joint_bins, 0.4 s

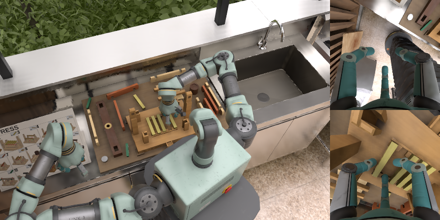R joints 89 38 -105 118 -127 97 157, 420 -171 73, -1 -7 -100, 27 96 -7, 44, tips 0 -31 147, 25 15 147, -26 15 146. L joints 122 72 -94 129 -113 131 -37, 324 337 308, 0 0 -100, 65 -76 0, 56, tips 0 35 147, 31 -18 147, -31 -18 147. Torso joints 404. Base. Camera -245 350 1352, 46 -34 -82, -59 -81 0

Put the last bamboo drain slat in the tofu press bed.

139 86 125 54 147 137 71 122 128 118 128 137 133 128 120 133 128 128 128 128 128 128 128 128 100 128 128 128 128 128 128 128 128 128 128 128 128 128
